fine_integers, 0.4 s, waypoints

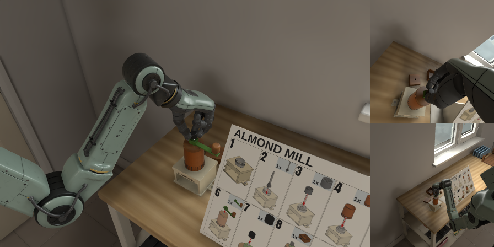R 573 -267 195, 1 0 -100, 89 -46 0, 10, tips 20 41 149, 31 69 150, 8 70 150, -13 52 68. Camera 24 -589 727, 66 42 -62, 49 -87 -6
57254,-26716,19541,26853,16305,99,1029,1983,4052,14904,3063,6947,14973,810,7036,15017,-1330,5195,6784

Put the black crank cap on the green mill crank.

57248,-26723,19112,26771,16456,14,0,1975,4155,14904,3063,6848,14974,810,6941,15019,-1329,5136,6776
